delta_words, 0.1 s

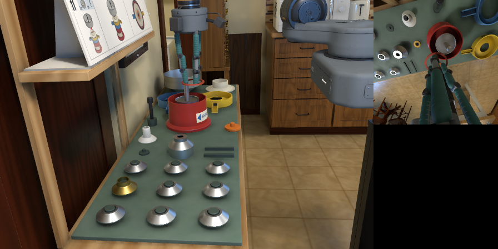R 2 257 993, 0 100 -1, -39 1 92, 32. Camera 434, -2 38 93, 100 6 0

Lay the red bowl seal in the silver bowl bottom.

R left 18 up 17 away 40 tipaway 1 open 1
